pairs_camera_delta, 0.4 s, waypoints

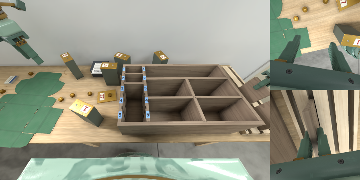R 637 -15 496, -2 57 82, 100 1 2, 12. L -377 -119 356, 1 58 82, 88 38 -28, 58. Base. Head 0 54. Camera 549, 0 -58 -81

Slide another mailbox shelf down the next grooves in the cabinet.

R: position x=-2 y=-85 z=-120 rotation rx=+0.0 ry=+0.1 rz=-0.4 grip=-11 | L: position x=+0 y=+0 z=+0 | base forward=+0 left=+0 turn_left=+0.0
